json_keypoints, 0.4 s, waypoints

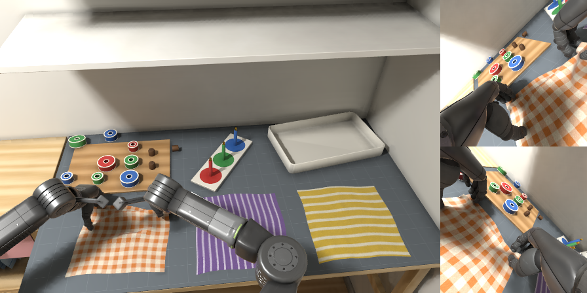R 694 -83 24, -1 -1 -100, 98 17 -1, 4, tips 16 44 121, 20 57 124, 4 68 124, -12 61 121, -28 90 109. L 711 102 18, 0 0 -100, -99 17 0, 66, tips 15 -6 125, 21 -88 126, 3 -87 126, -12 -88 122, -27 -86 110. Base. Camera 39 -187 855, 74 -8 -67, -10 -100 1
{"right": {"points": [695.2, -82.2, 143.7, 682.2, -85.4, 23.9, 705.7, -81.2, 23.6], "thumb": [15.7, 43.7, 120.8], "index": [20.4, 57.2, 124.4], "middle": [4.5, 67.8, 124.3], "ring": [-12.3, 60.7, 121.5], "little": [-27.7, 90.5, 108.8]}, "left": {"points": [710.6, 101.7, 137.7, 668.3, 109.2, 17.6, 753.3, 94.6, 17.7], "thumb": [15.3, -6.1, 124.9], "index": [20.8, -87.5, 125.7], "middle": [3.4, -87.3, 125.6], "ring": [-12.5, -88.5, 121.8], "little": [-27.0, -86.3, 110.0]}, "base": [0.0, 0.0, 0.000]}

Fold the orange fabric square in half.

{"right": {"points": [695.3, -82.2, 143.6, 684.2, -85.0, 23.7, 703.9, -81.6, 23.5], "thumb": [16.4, 46.2, 119.9], "index": [20.2, 52.1, 122.6], "middle": [4.5, 67.6, 123.9], "ring": [-12.3, 60.5, 121.5], "little": [-27.5, 90.5, 108.9]}, "left": {"points": [710.6, 102.0, 131.6, 668.7, 109.3, 11.5, 753.0, 94.8, 11.7], "thumb": [15.3, -7.1, 124.9], "index": [21.2, -88.0, 125.7], "middle": [3.5, -87.5, 125.7], "ring": [-12.4, -86.1, 121.8], "little": [-27.9, -87.6, 108.8]}, "base": [0.0, -0.1, 0.000]}
